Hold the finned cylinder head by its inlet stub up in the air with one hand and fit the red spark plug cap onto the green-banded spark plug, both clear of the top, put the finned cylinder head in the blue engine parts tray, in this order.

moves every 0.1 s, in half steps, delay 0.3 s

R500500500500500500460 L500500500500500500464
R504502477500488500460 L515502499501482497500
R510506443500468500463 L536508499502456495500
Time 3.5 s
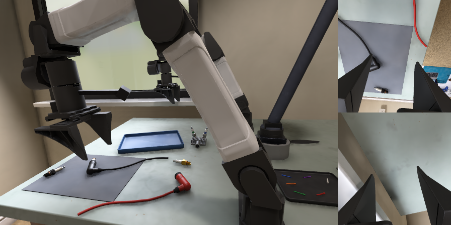C513 R508539484502600499467499406075 L458542345501600500466500406075

R517508404500446500500 L558512500504434492500
R522508376502432499500 L566512501503420490500
R525510367503426501500 L568512500504416492500
R527512366503424501500 L569514502505416492500
R527514366503424501500 L571516501505416492500
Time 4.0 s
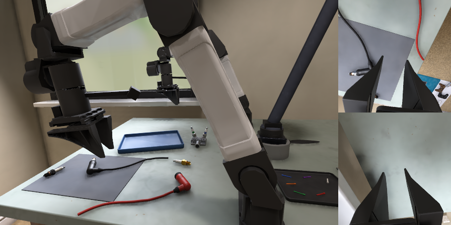C513 R510540473503600499486499401034 L465543344505600501491502400039

R525514362502422499500 L569516502505416490500
R526512360502422499500 L567516503503414490500
R525510362500422500500 L565514503503416490500
R526512364502424499500 L563516502503416490500
R523516363502422499500 L564518499505416490500
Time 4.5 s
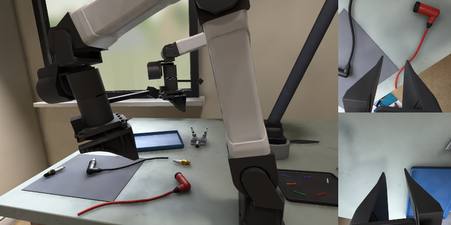C513 R514543444502600501541500409034 L479546344509599508551503414039

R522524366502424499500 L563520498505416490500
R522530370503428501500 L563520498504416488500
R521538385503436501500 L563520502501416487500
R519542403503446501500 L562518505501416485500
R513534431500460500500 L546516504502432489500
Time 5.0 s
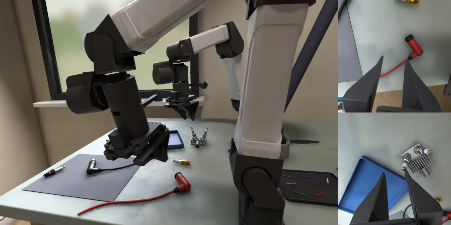C513 R518546418501600502580500440034 L492549344509598515588499453039

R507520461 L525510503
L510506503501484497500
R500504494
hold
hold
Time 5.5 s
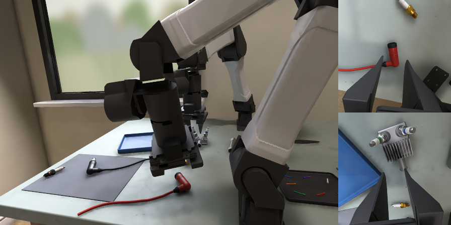C513 R521553400500600503596501472034 L503552344509597521599489504039

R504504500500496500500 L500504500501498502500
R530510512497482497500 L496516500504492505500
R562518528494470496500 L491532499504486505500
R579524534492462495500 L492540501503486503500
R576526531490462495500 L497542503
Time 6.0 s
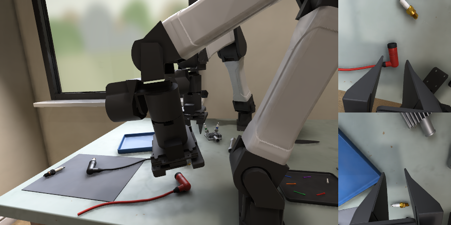C513 R522553399500600503596501473034 L503553344509597521599490507039

R553532521492472496500 L502538506
R532538511495482498500 L504534505
R517542504 L504528505
R511540502499496498500 L504524505
R507530502502498499500 L503518503
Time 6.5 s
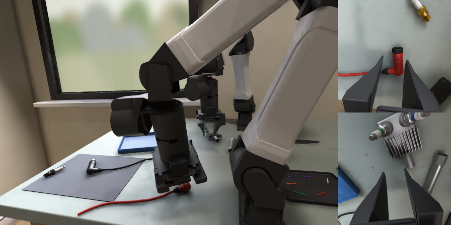C513 R535559405503600498600497496034 L503560345505597523599492513039

R511528507
L501504502
hold
hold
R504480500501498497500 L501504502501500497461
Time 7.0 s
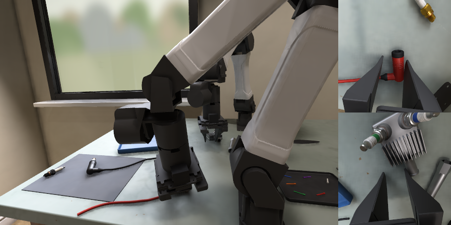C513 R536564404502600497600498499034 L503564345505597523599491513039

R504456500
R515444505504488500500
R526450514507476506500
R536474516507466508500
R538498516507462508500
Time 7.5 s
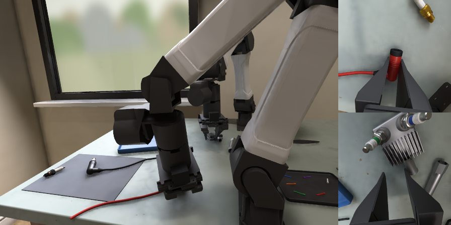C513 R537561405504600499600496499034 L503564345506597524599490513019

R532526516508472505500
R519542512505482502500
R507546508503492501500
R501538504
R501526504
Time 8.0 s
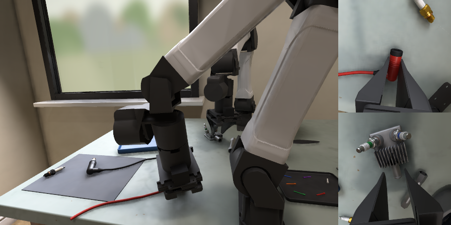C513 R543559408499600505598500520034 L503564345506597524599490513019

R501516504
hold
hold
R501504504502500499466
hold
